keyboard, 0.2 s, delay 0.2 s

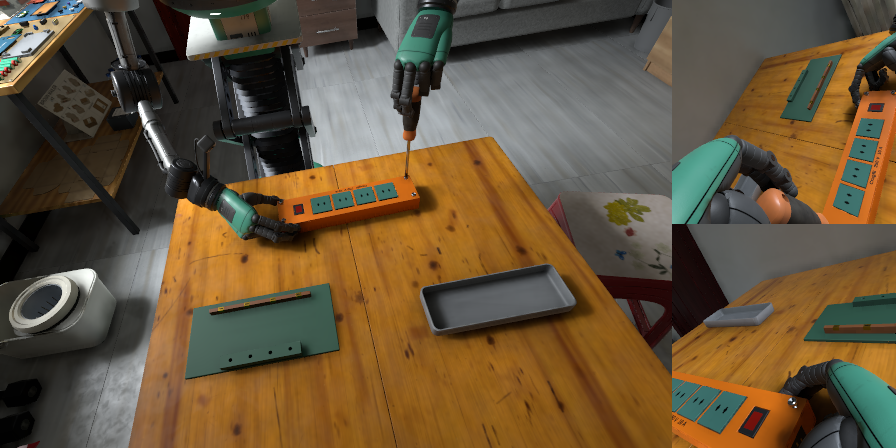R -159 533 477, 78 55 31, 37 0 -93, 68, tips 15 7 124, 23 90 126, 7 89 125, -10 43 56, -22 42 51. L 95 343 552, 1 100 -4, 48 3 88, 24, tips 14 -27 124, 23 -65 125, 6 -67 126, -10 -43 56, -21 -38 54. Base. Camera 1237, -8 77 64, 99 10 0

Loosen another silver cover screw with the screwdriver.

R> x14 L> a1 r1 s1 q19 x15
